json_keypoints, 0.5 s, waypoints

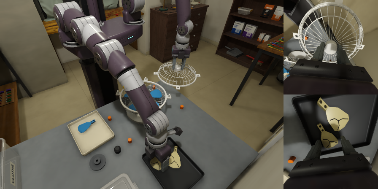R 638 -244 26, 13 -1 -99, 98 -17 13, 64. L 393 222 147, -1 0 -100, 79 61 -1, 41. Base. Camera 783 -473 632, -52 52 -68, 71 70 -2
{"right": {"points": [622.6, -242.5, 145.1, 597.2, -237.0, 20.7, 678.9, -251.3, 31.5]}, "left": {"points": [394.2, 222.2, 266.7, 417.0, 240.3, 146.4, 368.9, 203.0, 147.1]}, "base": [0.0, 0.0, 0.000]}

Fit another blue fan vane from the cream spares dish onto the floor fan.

{"right": {"points": [566.0, -260.9, 172.5, 541.1, -255.4, 48.0, 622.8, -269.7, 59.2]}, "left": {"points": [393.3, 221.9, 267.1, 412.9, 237.8, 147.1, 372.4, 206.9, 147.2]}}
